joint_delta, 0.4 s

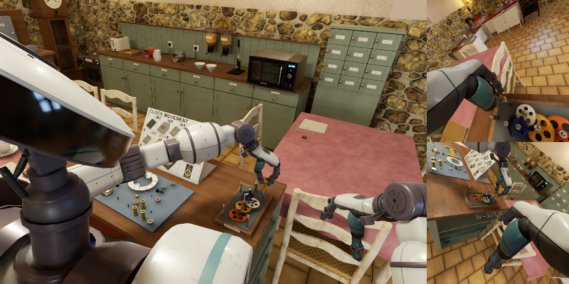R joints 10 55 26 124 75 -89 -10, 495 -455 251, 0 0 -100, 87 50 -1, 119, tips 21 -14 152, 30 130 154, 6 130 155. L joints 82 6 -69 62 78 -60 -24, 800 -214 145, 0 -3 -100, -32 95 -3, 6, tips 21 -44 153, 34 -71 154, 8 -71 155. Torso joints 542. Base. Camera -108 -245 837, 83 25 -50, 30 -95 3

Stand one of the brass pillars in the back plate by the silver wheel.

Rt500500500i500500500 L496499500496499503496494t500495499i500502499m500502499 B500500500
